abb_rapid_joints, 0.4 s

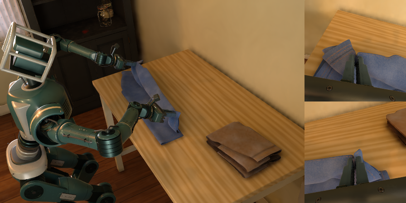R joints 110 61 -120 120 -153 53 87, 570 -262 889, 88 0 -47, 1 -100 2, 6. L joints 111 59 -119 114 -150 48 85, 598 269 902, 89 -2 -46, -1 -100 1, 6. Torso joints 242. Base. Camera 50 -1351 1834, 30 76 -58, 90 -43 -10
T_ROB_R: MoveAbsJ [110.4,61.0,-120.1,119.9,-153.2,52.9,86.8], vmax, fine, tool0;
T_ROB_R: g_MoveTo 6.0;
T_ROB_L: MoveAbsJ [110.9,59.3,-119.0,113.7,-149.9,48.4,84.7], vmax, fine, tool0;
T_ROB_L: g_MoveTo 6.1;
Set_torso [242.0];
Set_base [0.0,0.0,0.0];

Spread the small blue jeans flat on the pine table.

T_ROB_R: MoveAbsJ [110.1,61.3,-120.0,120.4,-153.7,53.2,87.1], vmax, fine, tool0;
T_ROB_R: g_MoveTo 7.4;
T_ROB_L: MoveAbsJ [110.7,59.6,-119.0,114.2,-150.3,48.6,84.8], vmax, fine, tool0;
T_ROB_L: g_MoveTo 7.2;
Set_base [-0.1,0.0,0.0];
